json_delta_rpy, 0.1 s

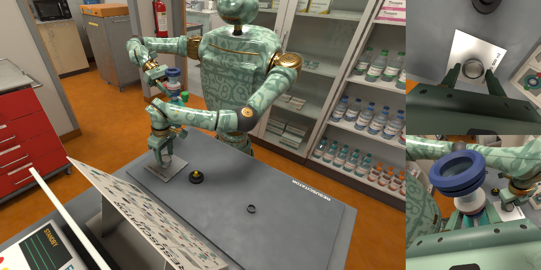R 409 -78 263, -3 86 -51, 100 4 0, 45. L 559 9 65, 0 1 -100, 99 17 0, 57. Base. Camera 925 489 625, -62 -49 -61, -63 77 2

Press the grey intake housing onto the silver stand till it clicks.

{"right": {"grip": 0.35}, "left": {"position": {"x": -0.1, "y": 0.2, "z": -3.2}}}
